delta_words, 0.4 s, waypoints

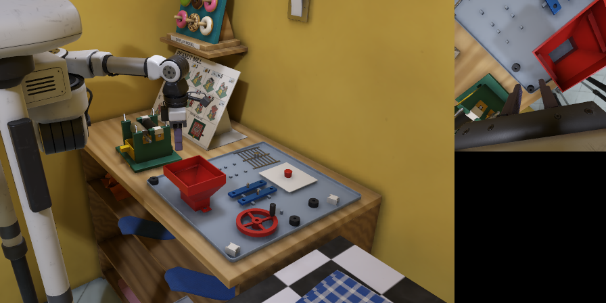R -141 549 1126, 0 100 1, 16 1 -99, 35. Base. Camera 693, 0 46 89, 100 -1 0

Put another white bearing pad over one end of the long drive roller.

R right 83 near 147 tipnear 1 cw 20 B500500500
